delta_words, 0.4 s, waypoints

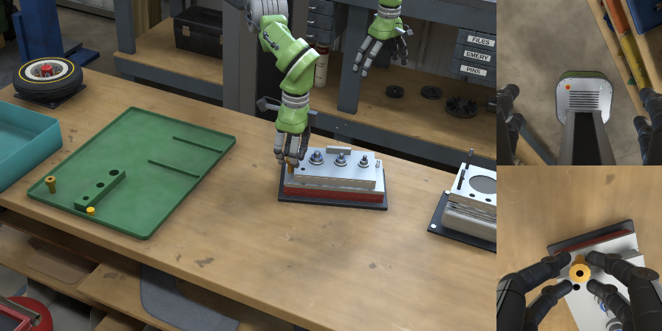R 119 888 1234, 0 100 0, 40 0 92, 16, tips 19 -16 147, 18 16 146, -18 16 147, -18 -16 147. L 388 849 1629, 0 100 0, -84 0 -54, 126, tips 18 74 147, 18 -74 147, -18 -74 147, -18 74 147. Base. Camera 984, 1 60 80, 100 -2 0

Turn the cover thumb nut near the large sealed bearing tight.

R right 0 ccw 56t500500500i500500500m500500500r500500500 L right 0 B500500500
